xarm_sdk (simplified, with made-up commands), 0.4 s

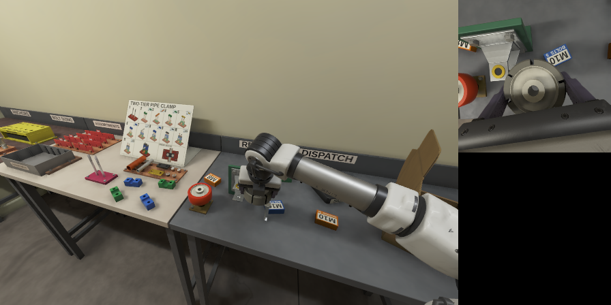R 678 -86 131, 41 -7 -91, -18 -98 0, 89. Base. Camera 261 1 515, 87 1 -49, 1 -100 0
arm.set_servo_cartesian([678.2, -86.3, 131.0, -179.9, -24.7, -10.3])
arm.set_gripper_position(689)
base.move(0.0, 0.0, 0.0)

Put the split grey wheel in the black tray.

arm.set_servo_cartesian([714.1, -181.6, 131.5, -180.1, -24.6, -17.7])
arm.set_gripper_position(644)
base.move(0.0, 0.1, 0.0)
